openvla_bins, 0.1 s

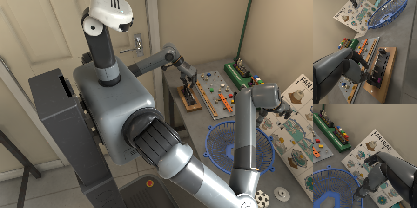R 438 55 885, 7 69 72, 86 -41 31, 96, tips 17 -13 122, 29 106 123, 6 107 125, -18 107 121. L 179 -107 1239, 14 66 74, -90 -23 38, 2, tips 17 -33 123, 25 -60 124, 6 -44 75, -13 -40 66. Base. Camera 897, -7 -69 -72

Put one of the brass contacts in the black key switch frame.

128 128 128 128 128 128 255 128 128 128 128 128 128 128 128 128 128 128 128 132 129 128 126 119 117 10 128 129 129 128 127 128 128 128 130 128 128 129 128 128 128
